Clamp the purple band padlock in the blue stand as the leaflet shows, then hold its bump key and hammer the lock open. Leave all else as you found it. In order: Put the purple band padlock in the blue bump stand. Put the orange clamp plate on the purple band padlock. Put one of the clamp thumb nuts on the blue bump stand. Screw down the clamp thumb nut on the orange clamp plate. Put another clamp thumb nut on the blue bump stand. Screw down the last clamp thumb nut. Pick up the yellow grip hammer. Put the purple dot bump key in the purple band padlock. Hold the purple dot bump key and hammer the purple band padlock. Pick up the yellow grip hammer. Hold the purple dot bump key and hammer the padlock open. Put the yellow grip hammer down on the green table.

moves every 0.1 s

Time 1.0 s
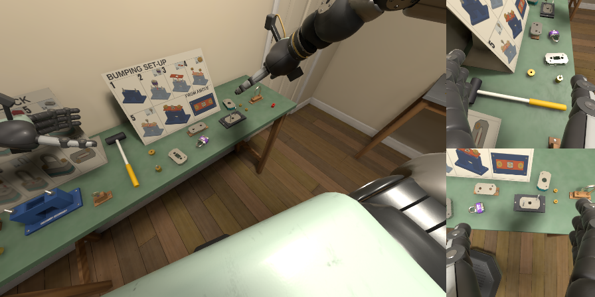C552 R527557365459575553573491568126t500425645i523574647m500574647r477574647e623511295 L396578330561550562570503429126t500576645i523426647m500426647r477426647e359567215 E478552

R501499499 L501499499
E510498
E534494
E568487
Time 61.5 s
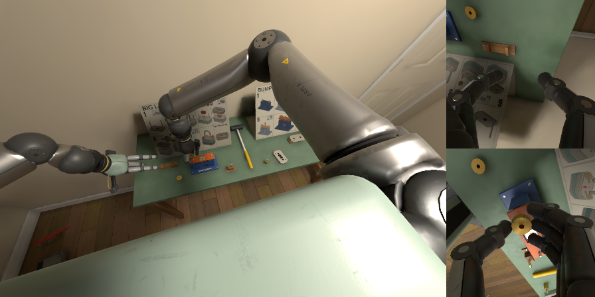C558 R464655336501600500512500599022t500480645i523516646m500520647r477516646e527544337 L408645314512595529404518480044t500531645i523397629m500470647r477397629e359560235 E484558

R502502499
hold
hold
hold
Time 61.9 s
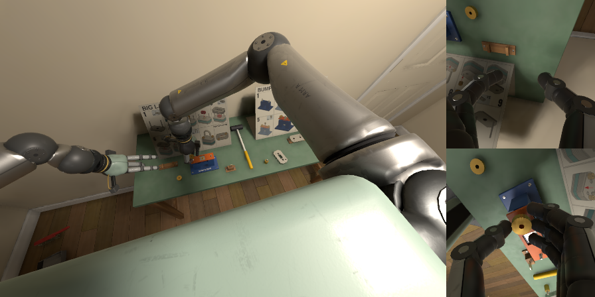C558 R464656336501600500512500599022t500480645i523516646m500520647r477517646e527544337 L408645314512595529404518480044t500531645i523397629m500470647r477397629e359560235 E484558

L502499499
R503500500 L503499499
L503499500
hold
hold
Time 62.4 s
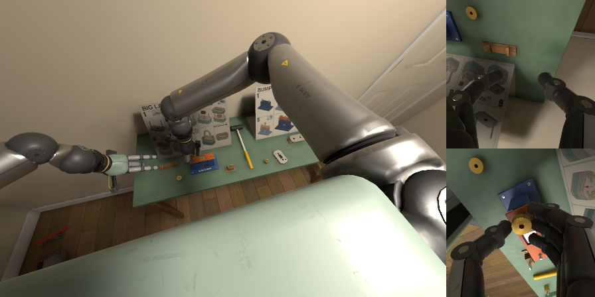C558 R464656336501600500512500599022t500480645i523516646m500520647r477517646e527544337 L408645315512595529404518480044t500531645i523397629m500470647r477397629e359560235 E484558

hold
R503499498
R505500496
hold
R502501498
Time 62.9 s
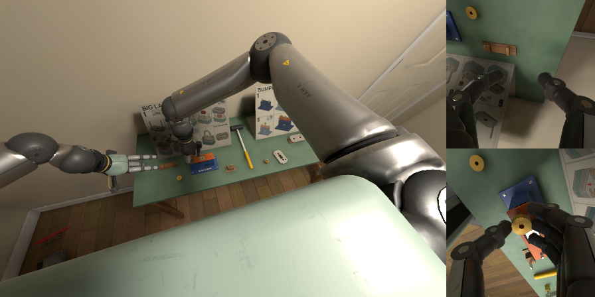C558 R465656336501600500512500599022t500480645i523516646m500520647r477517646e528544337 L408645315512595529404518480044t500531645i523397629m500470647r477397629e359560235 E484558

R501502499
R501502499
R501501499
R502502499
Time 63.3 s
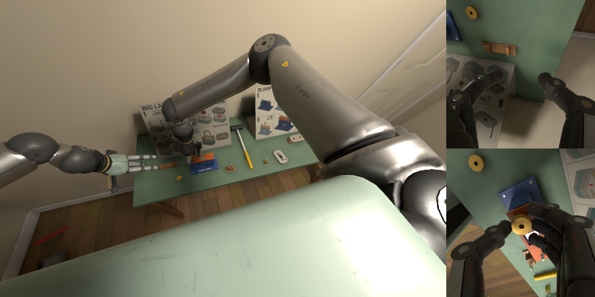C558 R465657336501600500512500599022t500480645i523516646m500520647r477517646e528545337 L408645315512595529404518480044t500531645i523397629m500470647r477397629e359560235 E484558

R502503499
R502503499
R501502499
R501502499
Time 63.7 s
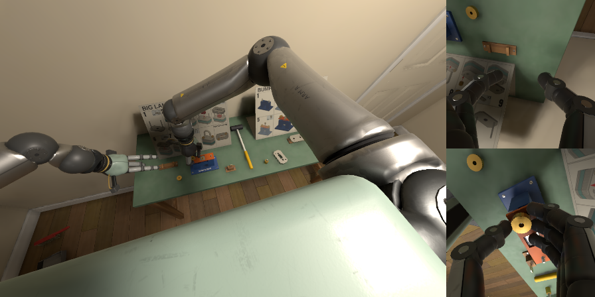C558 R465659336501600500512500599021t500480645i523516646m500519647r477517646e528546337 L408645315512595529404518480044t500531645i523397629m500470647r477397629e359560235 E484558

hold
hold
R501499499500523500500
R500499499500546500500m500495499r500499500
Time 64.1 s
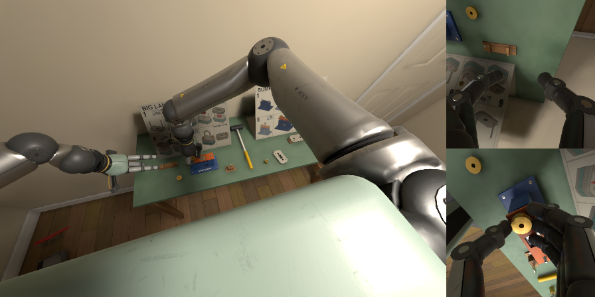C558 R465659336501600500526500597021t500481645i523516646m500520647r477517646e528548337 L408645315512595529404518480044t500531645i523397629m500470647r477397629e359560235 E484558

R501500500500554500500t500503499 L502499499
R501499500501555500500t500504499
R501499500501555499500r500499500
R501500500500555499500
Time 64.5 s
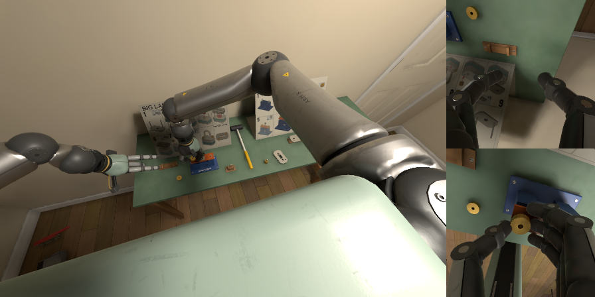C558 R465659335501600500588499547020t500480645i523516646m500519647r477516646e531555338 L409645314512595529404518480044t500531645i523397629m500470647r477397629e359560235 E484558

R501500500500556500500
R501499500500555500500t500504499e500507499
R502499501500555500500t500503499e498499500
R502500500501556500500r500501500e498498500
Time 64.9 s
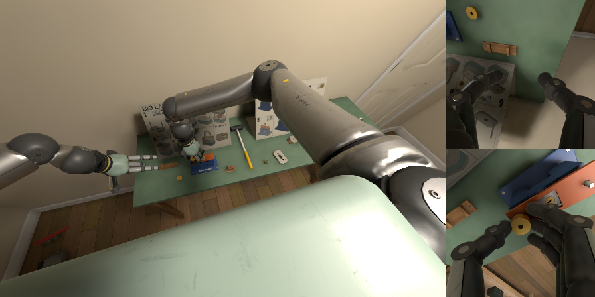C558 R464659336500600500594500466020t500480645i523516646m500519647r477515646e532558338 L409645315512595529404518480044t500531645i523397629m500470647r477397629e359560235 E484558

R502500500500555499500m500497498e498503499
R502499500500554500500m500497499e497503499
R502499500500556500500e499501500
R502499500500555500500t500504499m500496499r500499500e498498500
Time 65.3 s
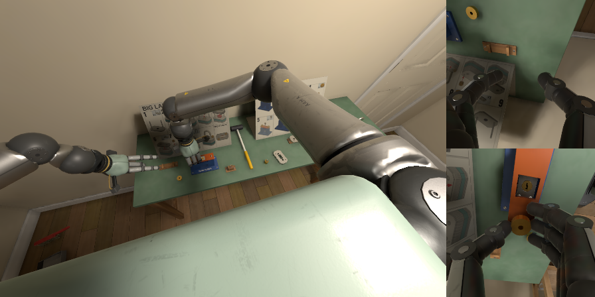C558 R465659336500600500538500408021t500480645i523516646m500519647r477516646e532559338 L409645315512595529404518480044t500531645i523397629m500470647r477397629e359560235 E484558

R502499500500555500500m500495499e497503499
R502499499500556500500t500504499e498501499
R502500499500555500500m500494498e498499500
R502499500500555500500m500495498e498499500 L501499499
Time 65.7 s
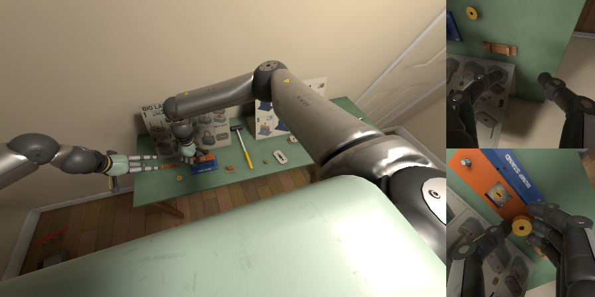C558 R465659336500600500457500410021t500481645i523516646m500520647r477515646e532558338 L409645314512595529404518480044t500531645i523397629m500470647r477397629e359560235 E484558

R502499499500555500500t500502499r500501500e500502500
R502500499500555500500t500502500m500495499e498502499
R502499499500556500500e498499500
R502499499500556500500m500494498e498498500
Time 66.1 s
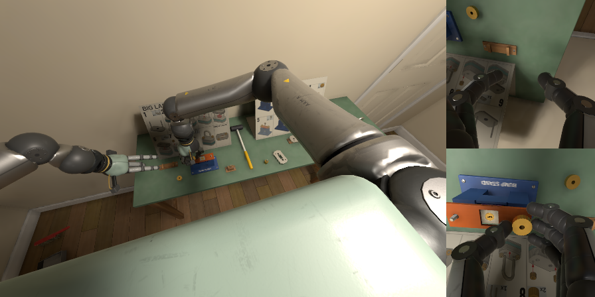C558 R465659336501600500404501470021t500481645i523516646m500521647r477516646e532558338 L408645315512595529404518480044t500531645i523397629m500470647r477397629e359560235 E484558

R502499499500555500500m500495498e499500500
R502499500500555500500m500495499e498504499
R502500499500555500500t500501499i500501500m500496499e498504499
R502499499500556500500e499501500
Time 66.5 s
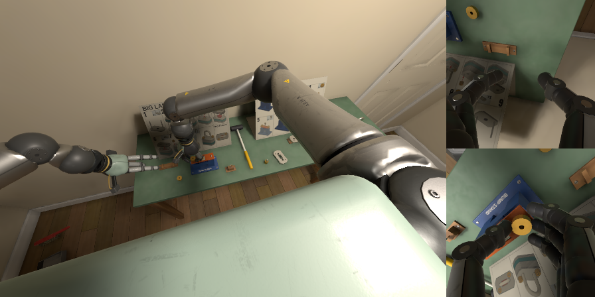C558 R465659336501600500413500550021t500481645i523516646m500520647r477516646e533560338 L409645315512595529404518480044t500531645i523397629m500470647r477397629e359560235 E484558

R502499499500556500500r500501500
R502499499500552500500
R502499499500532500500t500504499i500499500m500494499r500499500
R501499499500511500500t500506499
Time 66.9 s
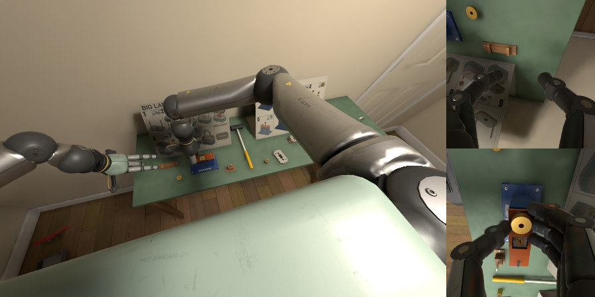C558 R465658336501600500466500594021t500480645i523517646m500519647r477517646e534562338 L408644314511595529404518480044t500531645i523397629m500470647r477397629e359560235 E484558

Rt500505499
hold
Rt500503499m500496498
Rt500502499i500501500r500501500
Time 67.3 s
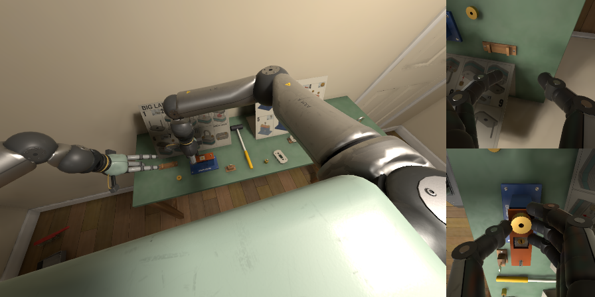C558 R465658336501600500468500595020t500481645i523516646m500519647r477515646e534562338 L408644314512595529404518480044t500531645i523397629m500470647r477397629e359560235 E484558

R500500499500497500500t500501499m500498499
R500499499500491500500t500501500i500499500m500500501r500499500
R500499500500478500500t500500501i500501500m500501501r500501500e495492499
R500499500500461501500t500499500m500501500
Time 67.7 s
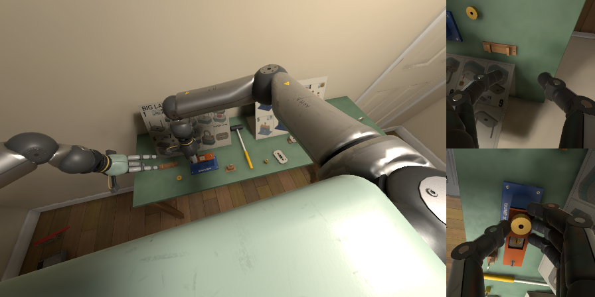C558 R465659336501600500445501584023t500479646i523517646m500520647r477516646e533562337 L408645314512595529404518480044t500531645i523397629m500470647r477397629e359561235 E484558

R501499499500450501500i500502500m500501500r500502500
R502500499500447500500t500499499i500502500m500501500r500502500e493485500
R501499499500446500500t500495500i500505500m500505500r500505500
R501499499500446500500m500504500r500506501
